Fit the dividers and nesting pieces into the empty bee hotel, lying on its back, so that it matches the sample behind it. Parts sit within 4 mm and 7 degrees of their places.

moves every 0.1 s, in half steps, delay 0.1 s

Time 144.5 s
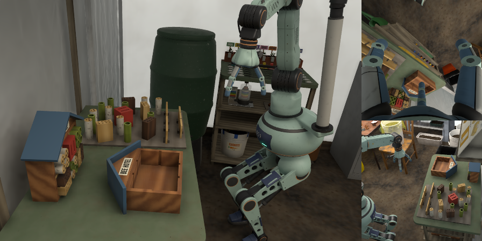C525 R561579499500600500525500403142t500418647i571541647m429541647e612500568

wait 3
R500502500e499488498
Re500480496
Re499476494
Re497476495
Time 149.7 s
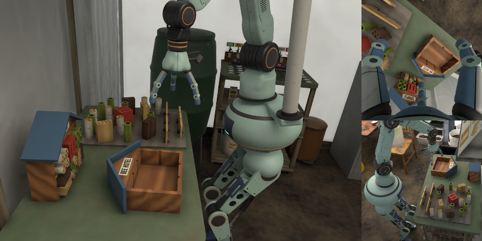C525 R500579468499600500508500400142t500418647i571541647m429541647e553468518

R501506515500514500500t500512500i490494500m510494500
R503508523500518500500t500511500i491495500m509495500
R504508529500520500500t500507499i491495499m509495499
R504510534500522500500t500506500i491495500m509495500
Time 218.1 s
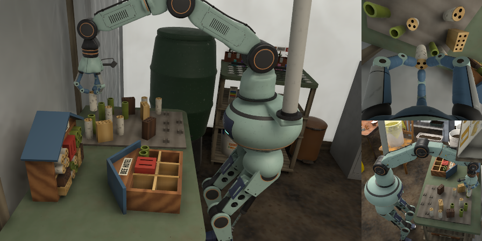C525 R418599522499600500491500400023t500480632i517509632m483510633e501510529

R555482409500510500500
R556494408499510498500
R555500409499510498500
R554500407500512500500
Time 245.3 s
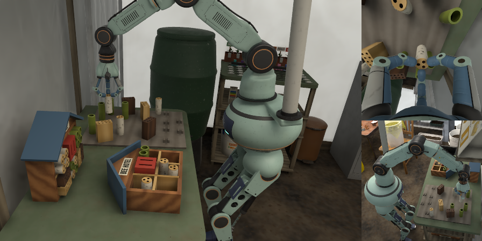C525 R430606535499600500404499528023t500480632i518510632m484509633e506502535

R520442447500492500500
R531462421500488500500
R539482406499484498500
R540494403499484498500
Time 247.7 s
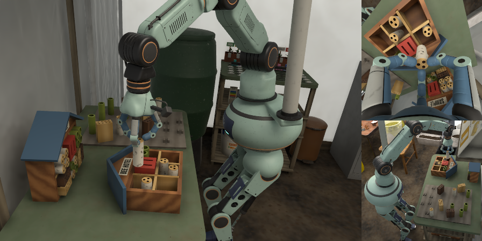C525 R477597420499600500411499454023t500480632i518510632m484509633e529500482

R503514492
hold
hold
hold
R498516501
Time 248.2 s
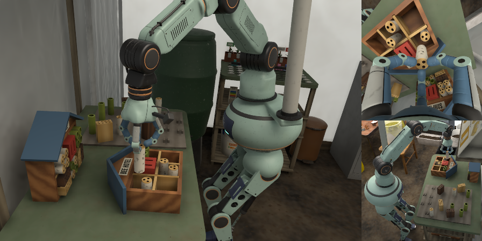C525 R478599418499600499411499454023t500480632i518510632m484509633e529503480

R496536502t500502499i494497496
R498552501498500501500
R499560503
R496566506
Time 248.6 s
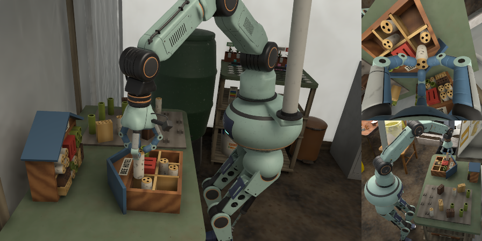C525 R478606418499600499411499454023t500480632i518510632m484509633e527505479

R493566508
R496554505
R499540503i496498498m503498498
R498520501t500501499i499499499m501499499
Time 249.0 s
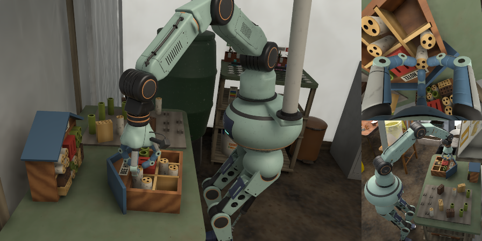C525 R477619419499600499411499454023t500480632i518510632m484509633e524511477

Rt500499500i501501500m499501500
Rt500496500i503502500m497502500
Ri503502500
hold
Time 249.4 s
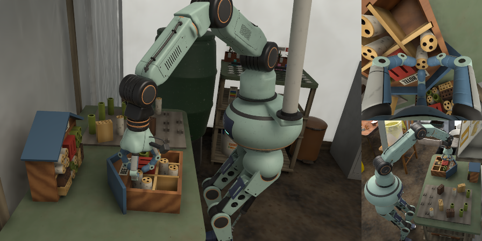C525 R476622419499600499411498454025t500479632i519510632m483509633e524513476

Rm497502500
hold
hold
hold
R499478503t500498500i502501500m498501500
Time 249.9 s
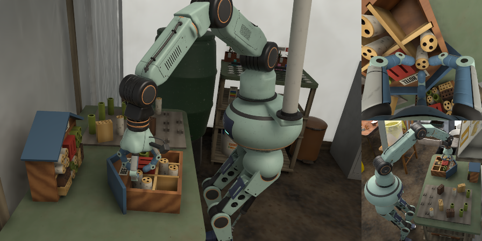C525 R476622419499600499411498454032t500476632i521512632m479512633e524513476

R495458512
R482454536500502500500m499501500
R469462558500504500500
R458474580500506500500
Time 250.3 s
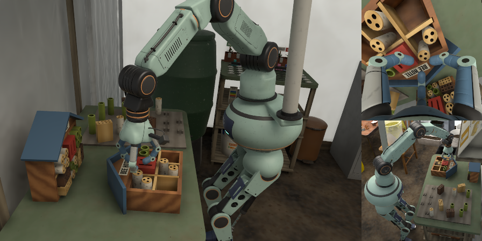C525 R475615422499600499411498454035t500474632i522513632m477513633e524508480

R453488589500506500500
R453498592502504499500
R451500593502506499500
R451500593
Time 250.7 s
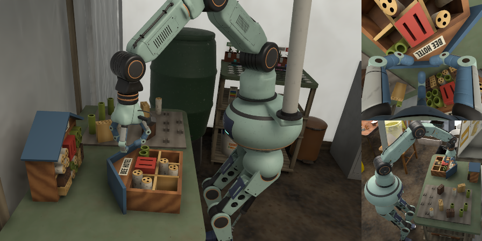C525 R465612441499600498410498457036t500474632i523513632m478513633e521502490

R451498593500506500500
R451500593502506499500
R453500592503506501500
R450500591501506502500
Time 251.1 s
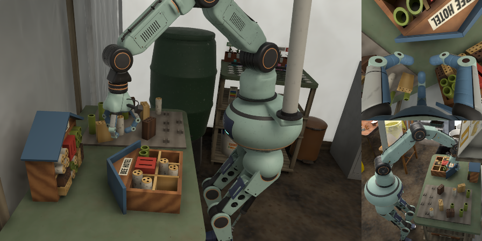C525 R455612461499600499408499461036t500474632i523513632m478513633e516500500

R449498589500506500500
R445500591502506499500
R444500589503506501500
R444500587501506502500
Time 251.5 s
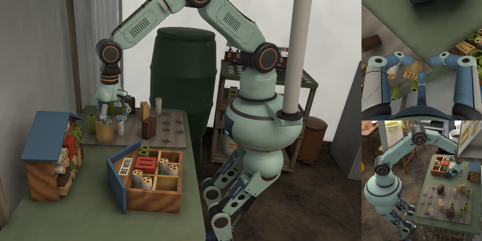C525 R443611481499600499406499466036t500474632i523513632m478513633e511501510

R440500585500506500500
R435502578500506500500
R430504574502506499500
R435510562503504501500
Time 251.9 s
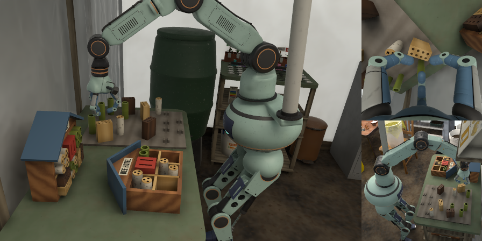C525 R430612500499600499405499470036t500474632i523513632m478513633e505507518

R448520547501504502500
R466526531
R483528515
R494518505
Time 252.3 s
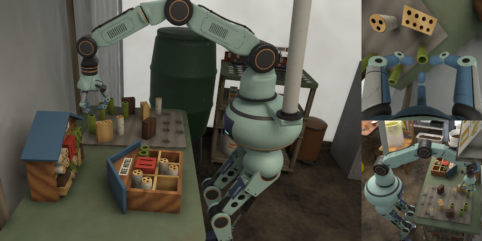C525 R419615511500600500404499473036t500474632i523513632m478513633e498518523

hold
hold
hold
R499518498500502500500
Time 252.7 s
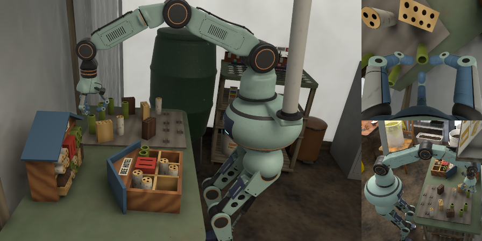C525 R418617511499600500404499473036t500474632i523513632m478513633e497520523

R499532498t500506500i496498500m504497500
R501524497
Rm505498500
R500500500t500503501i496498501m505498500
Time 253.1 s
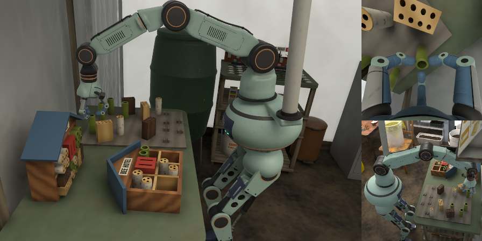C525 R418622511499600500404499474029t500478632i520511632m480511633e496522523

Ri496498501m505498500
Rt500499500i496498500m502499500
Rt500500499i498499498m502498498
Rt500502497i496498496m505497496
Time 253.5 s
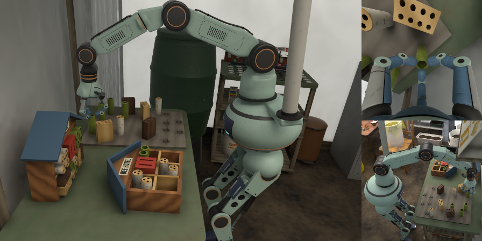C525 R418622511499600500404499473024t500480633i518510634m483510634e496522523

R500498500t500503498i496498497
R500482500
R500460500i495498497m505497497
R500434500t500504498i494497497
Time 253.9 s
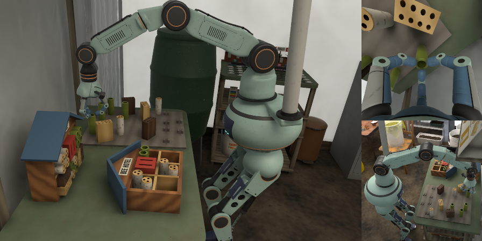C525 R418620511499600500404499473023t500480632i517509632m484509632e497521523

R502414499m506496497
R508410494
R519420484
R540440464
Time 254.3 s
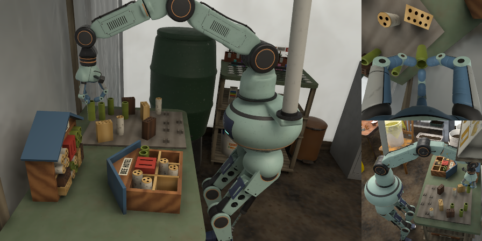C525 R419604511499600500404499473022t500480632i517509632m484509632e501513523

R563462448502504499500
R575480437
R580492432499504498500
R577500431499506498500
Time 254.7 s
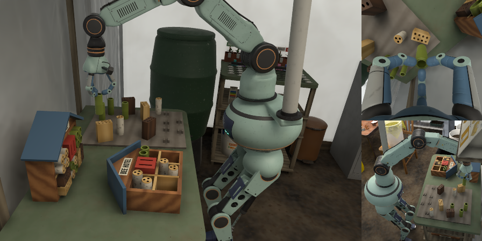C525 R431594500498600501403499475022t500480632i517509632m484509633e510499519

R577500431499506498500
R581500430499506498500t500505497i493497496
R580500432
R578500433500504500500
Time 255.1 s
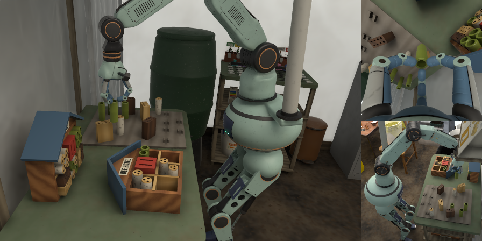C525 R448594485499600500402499479022t500480632i517509632m484509633e519490513

R580498432500506500500
R582500431499506498500
R580500432499504498500
R577500431499504498500
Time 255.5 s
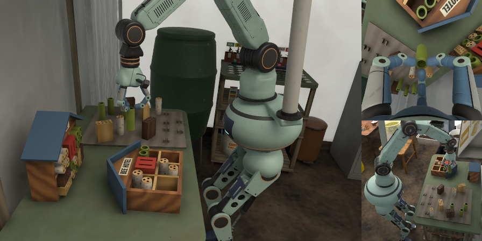C525 R465594470499600500401499483022t500480632i517509632m484509633e528485508

R575504435499504498500
R566508444
R553512455499502498500m505495496
R533520472
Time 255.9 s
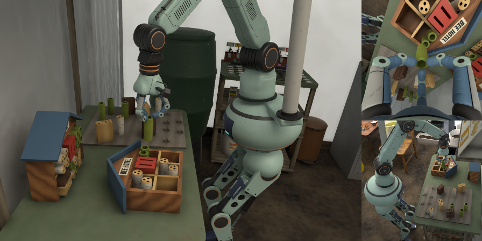C525 R482595456499600500401499485022t500480632i517509632m484509633e535482503

R517522485
R506514495
hold
hold
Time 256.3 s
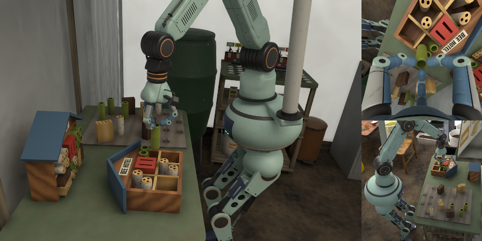C525 R486599452500600500401500486022t500480632i517509632m484509633e535483500

hold
R498514501
R496526502i494496497
R492532502501500502500
